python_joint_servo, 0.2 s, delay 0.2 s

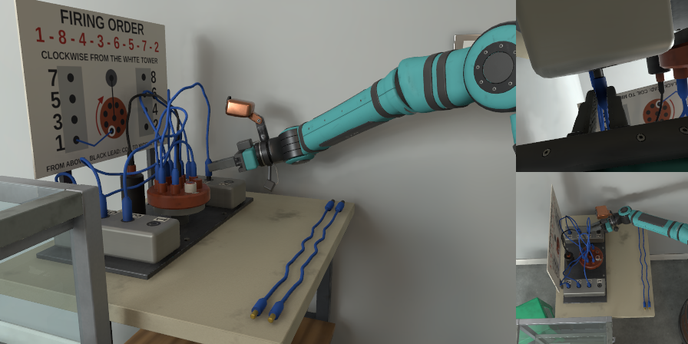R joints 55 26 88 91 47 -109, 744 -693 908, 96 -9 -27, 9 100 0, 15. Camera 571 387 1142, 5 -97 -22, -100 -5 0
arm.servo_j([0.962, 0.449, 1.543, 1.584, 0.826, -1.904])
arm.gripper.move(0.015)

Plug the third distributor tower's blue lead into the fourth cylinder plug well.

arm.servo_j([0.962, 0.460, 1.553, 1.598, 0.824, -1.928])
arm.gripper.move(0.000)
